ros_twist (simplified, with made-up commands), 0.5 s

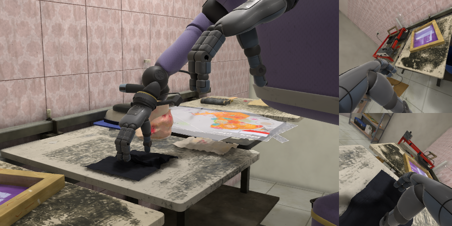R 339 -420 36, 2 2 -100, 87 49 3, 75, tips 17 -3 106, 26 87 107, 7 87 107. L 349 -10 252, 0 0 -100, -100 0 0, 83, tips 17 11 104, 26 -92 107, 7 -92 107. Camera 640 399 299, -43 -89 -19, -90 43 0

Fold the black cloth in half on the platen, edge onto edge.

right_twist: {linear: {x: -0.004, y: 0.011, z: -0.029}, angular: {x: -0.01, y: 0.01, z: 0.00}}
right_gripper: {position: 0.051}
right_thumb: {thumb_x: 0.000, thumb_y: 0.019, thumb_z: 0.001}
right_index: {index_x: 0.000, index_y: -0.012, index_z: 0.000}
right_middle: {middle_x: 0.000, middle_y: -0.008, middle_z: 0.000}
left_twist: {linear: {x: 0.000, y: 0.000, z: 0.000}, angular: {x: 0.00, y: 0.00, z: 0.00}}
left_gripper: {position: 0.083}
left_thumb: {thumb_x: 0.000, thumb_y: 0.000, thumb_z: 0.000}
left_index: {index_x: 0.000, index_y: 0.000, index_z: 0.000}
left_middle: {middle_x: 0.000, middle_y: 0.000, middle_z: 0.000}
